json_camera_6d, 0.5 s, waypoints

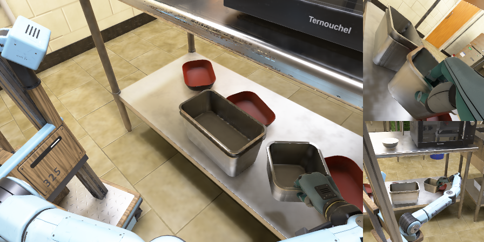R 326 196 737, 8 34 94, -22 -91 35, 0, tips 17 42 123, 20 54 126, 4 51 125, -12 50 121, -28 49 109. Camera 866, -10 -70 -71
{"arm": {"position": [0.326, 0.196, 0.737], "rotation": [-0.972, 0.234, -0.007, -0.222, -0.910, 0.351], "gripper": 0.000, "thumb": [0.017, 0.042, 0.123], "index": [0.020, 0.054, 0.126], "middle": [0.004, 0.051, 0.125], "ring": [-0.012, 0.050, 0.121], "little": [-0.028, 0.049, 0.109]}}

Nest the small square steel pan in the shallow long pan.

{"arm": {"position": [0.278, 0.132, 0.703], "rotation": [-0.971, 0.241, -0.005, -0.228, -0.910, 0.347], "gripper": 0.000, "thumb": [0.017, 0.073, 0.106], "index": [0.019, 0.028, 0.113], "middle": [0.005, 0.043, 0.120], "ring": [-0.012, 0.048, 0.120], "little": [-0.026, 0.048, 0.108]}}
